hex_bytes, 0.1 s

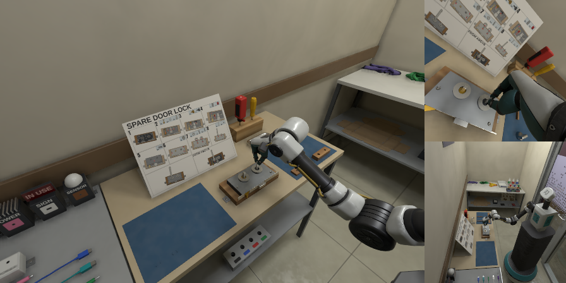R 163 555 595, -1 100 3, -55 -3 83, 0, tips 16 35 125, 17 51 125, 6 45 63, -10 43 56, -22 42 51. Base. Camera 1452, -2 61 79, 100 3 0

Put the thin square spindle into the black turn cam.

8027FF81B8028037EBFFF800800800800800800800800800800800800800800800800800800
